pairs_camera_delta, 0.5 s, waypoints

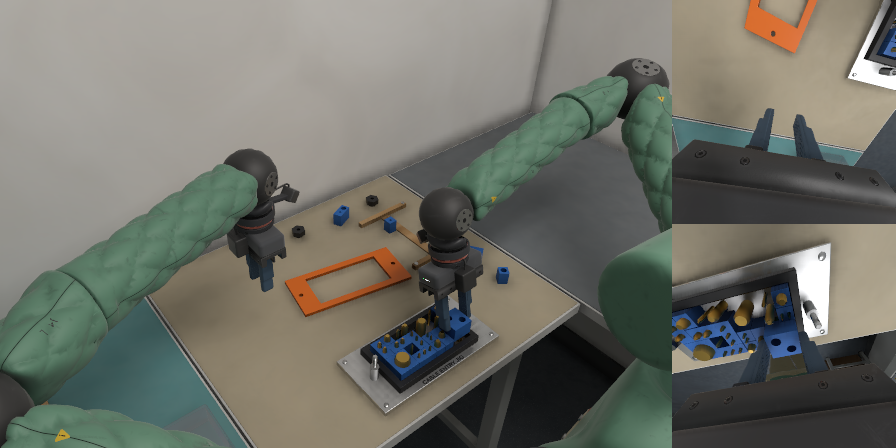R 215 168 1062, 16 89 43, 80 -37 47, 41. L -131 94 1027, 1 79 61, 60 48 -64, 29. Camera 1653, -1 -79 -61

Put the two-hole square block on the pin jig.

R: position x=+1 y=+0 z=+1 grip=+16 | L: position x=+0 y=+0 z=+0 rotation rx=+0.0 ry=+0.0 rz=+0.1
